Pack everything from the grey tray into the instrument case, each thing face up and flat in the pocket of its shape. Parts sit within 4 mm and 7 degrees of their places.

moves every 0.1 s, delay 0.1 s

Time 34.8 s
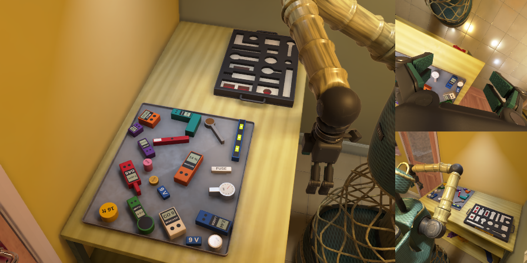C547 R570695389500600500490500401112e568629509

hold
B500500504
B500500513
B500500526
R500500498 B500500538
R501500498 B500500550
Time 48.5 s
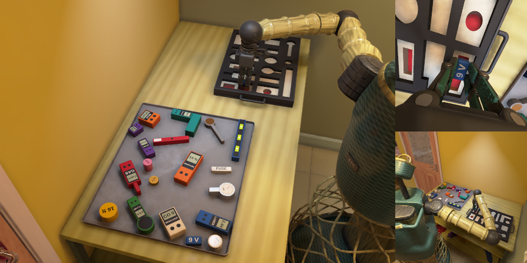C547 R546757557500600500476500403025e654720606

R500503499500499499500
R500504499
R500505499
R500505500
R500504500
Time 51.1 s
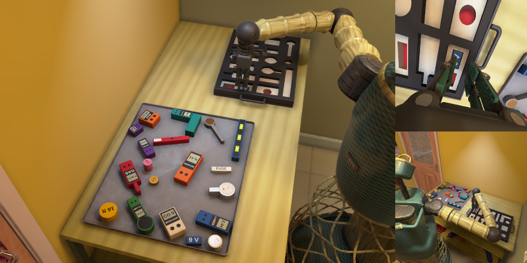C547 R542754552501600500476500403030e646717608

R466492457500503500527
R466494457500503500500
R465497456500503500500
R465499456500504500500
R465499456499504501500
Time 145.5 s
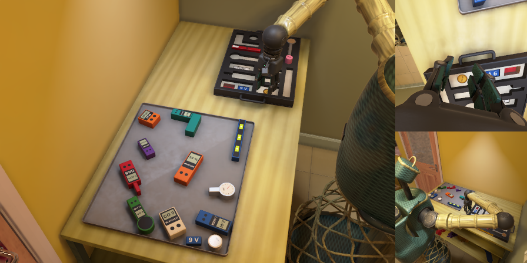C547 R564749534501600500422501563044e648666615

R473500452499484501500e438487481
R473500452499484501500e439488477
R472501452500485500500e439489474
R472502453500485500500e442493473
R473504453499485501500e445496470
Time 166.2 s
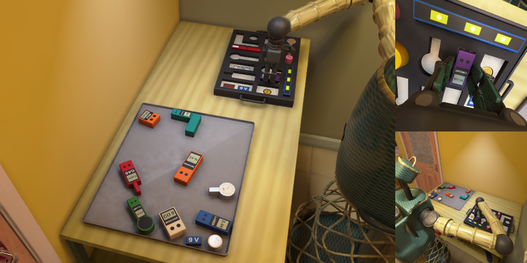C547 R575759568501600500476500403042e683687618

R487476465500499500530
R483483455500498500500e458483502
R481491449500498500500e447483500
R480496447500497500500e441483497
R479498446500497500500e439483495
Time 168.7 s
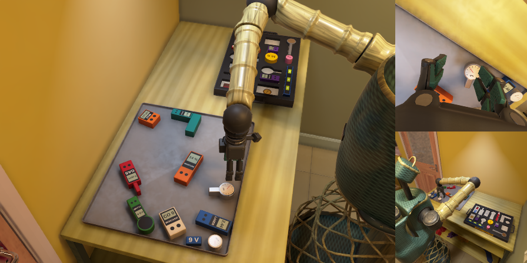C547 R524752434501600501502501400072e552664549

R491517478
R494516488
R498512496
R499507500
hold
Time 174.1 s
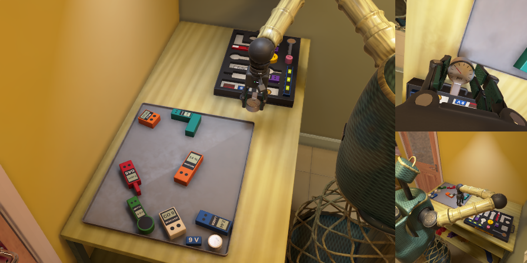C547 R550745511500600498403500526054e617657605

R513500537501525499500
R513499537501525500500
R513499537501525500500
R513499537500525500500
R512499538500525500500
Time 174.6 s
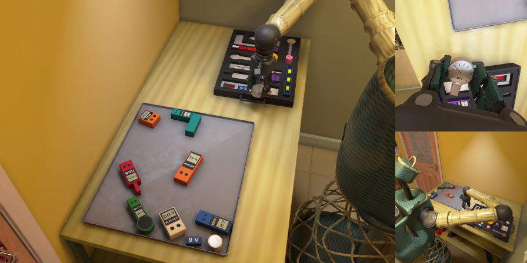C547 R557745532500600499426501567054e640662613

R513499538501526499500
R513499537501526499500
R512499537501525499500e538518506
R513500538500525500500e537519503
R513501538500525500500e537517502
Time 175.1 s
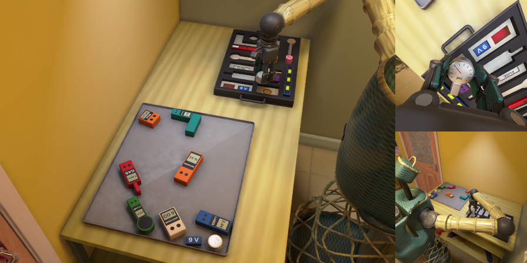C547 R564745553500600499466501594054e662670617

R513501537501525500500
R512501537501525499500
R512503536501524499500
R512505535501522500500
R511507531501515500500
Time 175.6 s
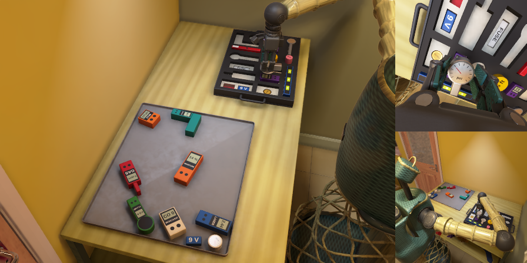C547 R571747573500600499512501599054e681679617

R509509526501509500500
R506511520
R505513515
R503513509
R501511503500500500500
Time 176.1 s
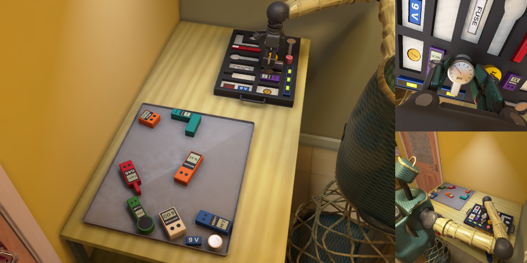C547 R575754585500600500523500597054e690685616

R500508500
R500504499
R500501499
hold
hold
hold
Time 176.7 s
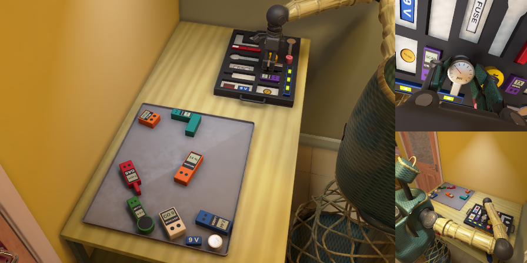C547 R575757586500600500523500597054e691686616

hold
hold
R500499498
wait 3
R499500500500500499500
R499502500500501499500
R499503499500501499500
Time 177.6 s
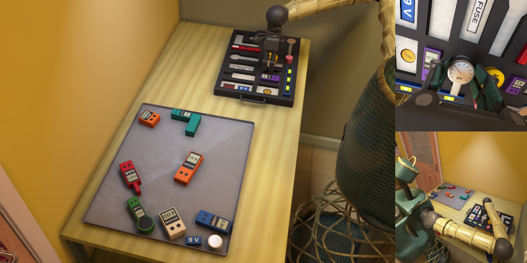C547 R575757586501600500523500597054e690686616

R500503499
R500503499
R500504500
R500504500
R500503499
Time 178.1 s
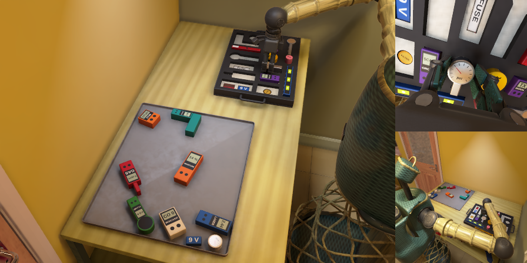C547 R575760586501600500524500597054e689685617

R500503499
R500504499
R500503499
hold
hold
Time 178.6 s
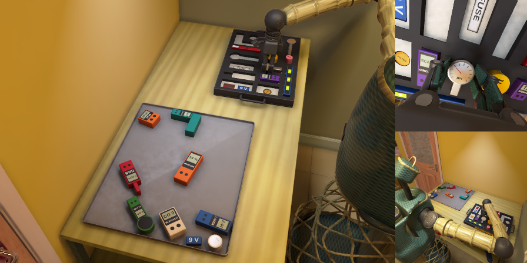C547 R575762586501600500524500597054e689686617

hold
R500500499500500500510
R500500500500500500508
hold
R500499499
R500496499
R500489499
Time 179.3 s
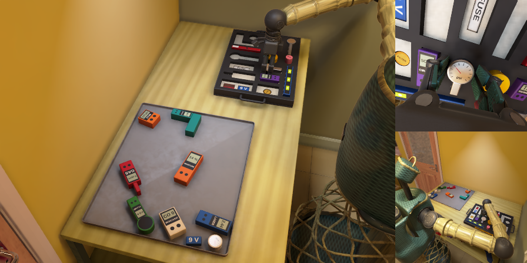C547 R575762586501600500524500597062e689686617

R498481492
R493475480
R486476466500500500494
R482483454e464480503
R481491449500501500500e457480502
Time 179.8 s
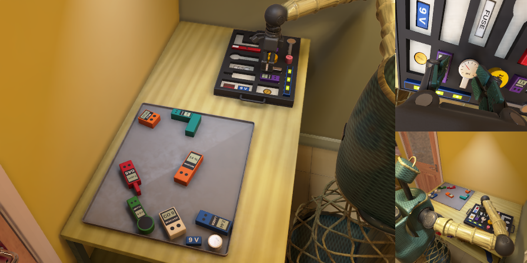C547 R572752578501600500524500597061e684681617

R480496447
R480497447499502500500
R480498446
R480499446500501500500
R480500447500501500500e442482490
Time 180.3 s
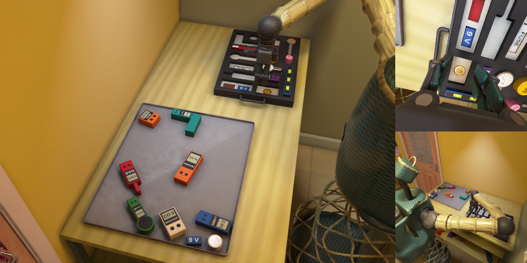C547 R562749550502600500527500596056e658668617

R480500447499502500500
R480500447
R480500446499501501500
R479500446499501501500e443487478
R479500447499502501500e444489475
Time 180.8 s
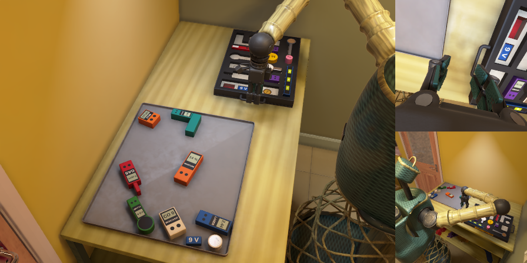C547 R551749521502600500529499596056e626658608

R480500447e444490471
R480500446500501500500e444491468
R480500446500502500500
R479500447
R479500448499501501500
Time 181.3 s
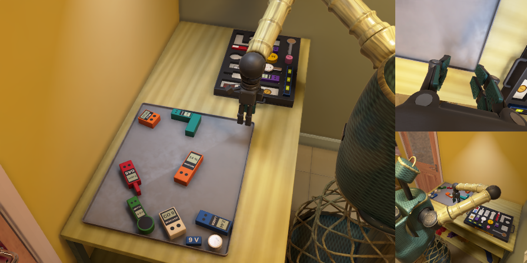C547 R541750493502600501532499595056e595652591

R480500447499501501500e456498462
R480500447499502501500e457501459
R480500447e460500458
R480500447499501500500e462499455
R480500447499501500500e465501455
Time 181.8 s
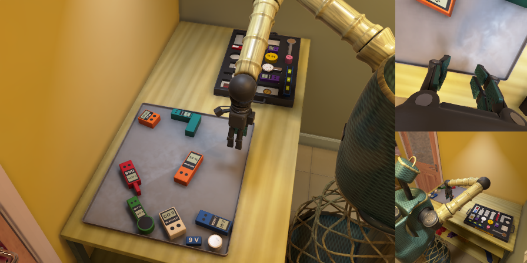C547 R530750465501600500534499594056e571650569

R480500447500502501500e468502456
R480500448
R480499447499501501500
R480500447499501501500
R479501448500502501500
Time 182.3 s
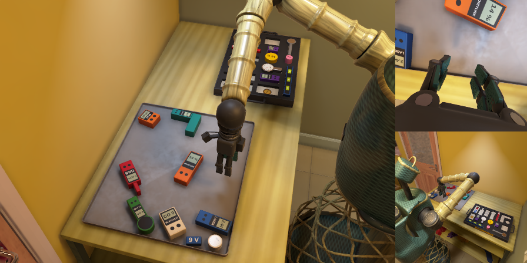C547 R520750436501600500537499593056e554651543

R479502448
R480503448499501500500e481511453
R482506452499501500500e483515457
R484510459
R487512467
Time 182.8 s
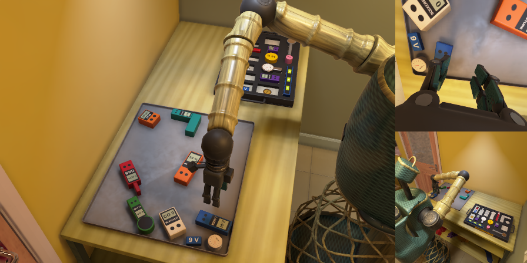C547 R510751408502600500539499592056e543655517

R490515477
R493514487
R497511496
R499507500
R500503500
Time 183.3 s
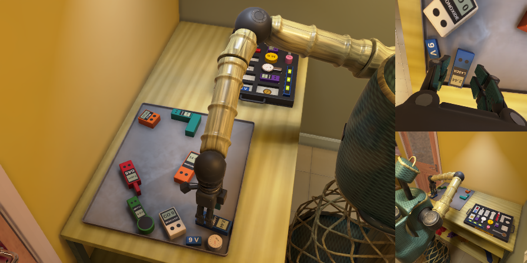C547 R505758397501600500539499592056e539661505

hold
hold
hold
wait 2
R500500501
hold
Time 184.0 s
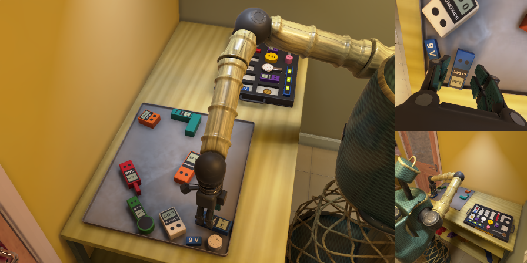C547 R505759397501600500539500592056e539661505

hold
R501500500
hold
R500501500
R500504500
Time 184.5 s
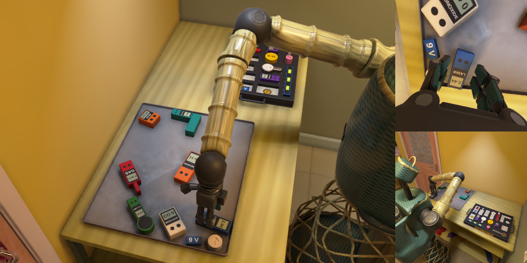C547 R505759397501600500539500592056e539661505

R501508501
R501511501500501501500
R500513500
R500512500500500500500
R500510500
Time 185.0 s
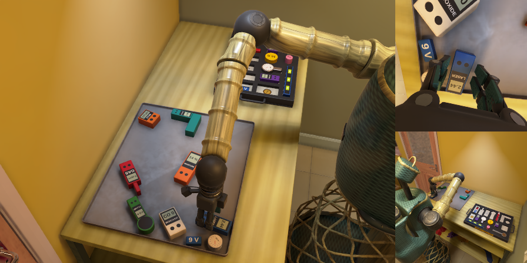C547 R505764397500600500540500592056e539663505

R500506500
R500503500
hold
R500501499500500500485
hold
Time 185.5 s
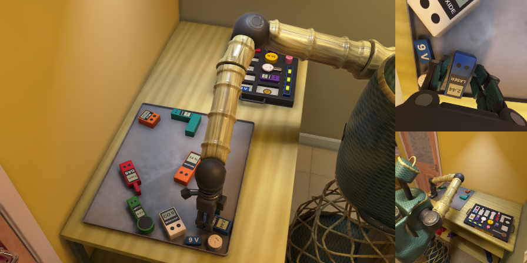C547 R505767397501600500539500592056e538665504

R501500500
hold
R500499500500500500495
hold
hold
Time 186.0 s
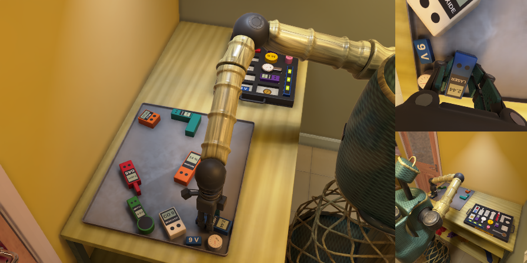C547 R505767397501600500540500592044e538665504

R500493500
R501485501
R502472505
R503462512
R504462526
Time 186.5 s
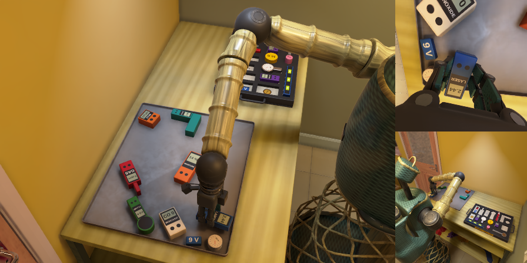C547 R506758399500600500539500592044e539661506

R507469539
R509479549500499500500
R510486552500498500500
R511493553e519495550
R510496554501499499500e520499549
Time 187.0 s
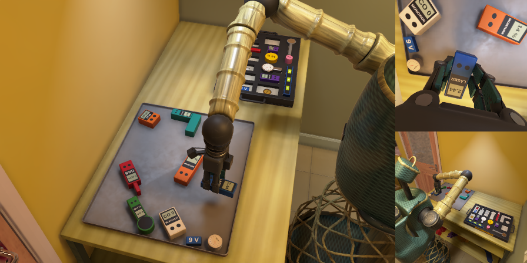C547 R510746422499600499538501593043e547651527

R510499554501498499500
R510500554
R511500554500499499500
R511499554500498499500
R510500555
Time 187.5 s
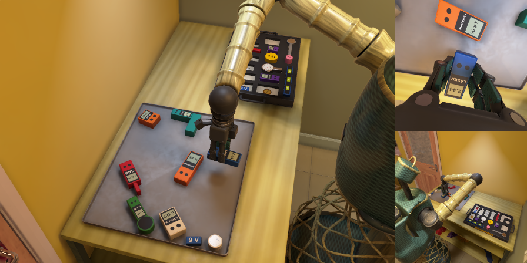C547 R516745451500600499536501593043e560650553

R510500554501499500500e531504543
R510500553501499500500
R510500553501498500500
R510500554
R511500553500499499500
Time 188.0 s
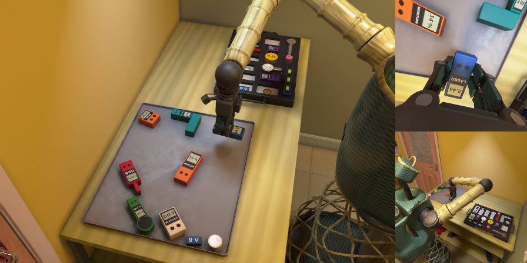C547 R521745480500600500533500595043e578651577

R511499553500499499500e540508535
R510499553501498500500e541509533
R510499553e541509530
R510499553500499500500
R510500553500499499500
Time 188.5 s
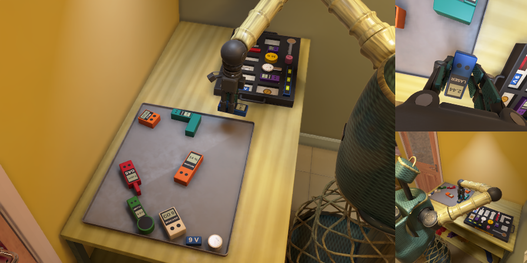C547 R526745509500600499530501595043e600655596

R511500554501498499500
R510500553
R510499552501499500500e541512519
R510499553501499500500
R510499554500498500500
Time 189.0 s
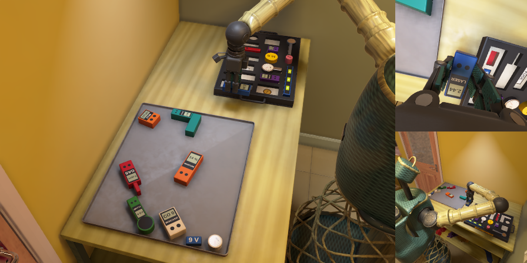C547 R532745538500600500528500596043e623660608

R510499553
R510500552501499500500
R510500553501499500500
R510501552501498499500e531513508
R510504552
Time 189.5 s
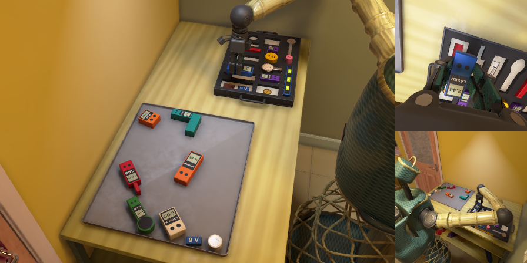C547 R537745568500600499525501597043e644666615

R509507550501499500500
R508510544
R507512536
R505515524
R503518513
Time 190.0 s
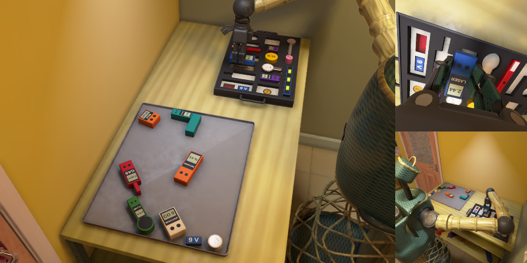C547 R542751591500600500524500597043e657672617

R501515505
R500509501
hold
hold
R499499498
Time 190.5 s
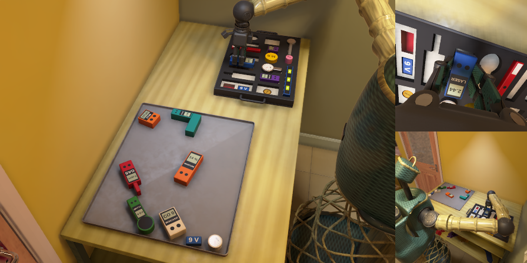C547 R543757594500600500523500597043e658675618

hold
R500499499
hold
hold
R500498498
hold
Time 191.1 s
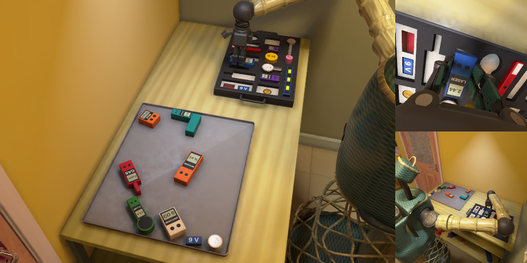C547 R542757594500600500524500597043e658674618

R500499499
hold
hold
R500500500
R500502500
R499504500
